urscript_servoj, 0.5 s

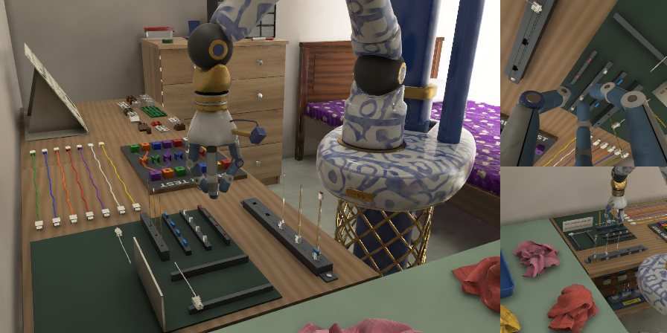R joints 3 30 -22 107 13 47 -4, 471 -158 102, -3 -1 -100, 89 -45 -2, 18, tips 0 -17 147, 15 9 146, -15 8 147. Torso joints 480. Camera 1073 298 430, -79 -50 -36, -54 84 1
servoj([0.0554, 0.5208, -0.3798, 1.8627, 0.2251, 0.8243, -0.0782])
rq_move(223)
set_thumb([0.000, -0.017, 0.147])
set_index([0.015, 0.009, 0.146])
set_middle([-0.015, 0.008, 0.147])
set_torso([0.480])

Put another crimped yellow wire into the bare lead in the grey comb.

servoj([0.2311, 0.5677, -0.2401, 1.7008, 0.1373, 0.9021, -0.6262])
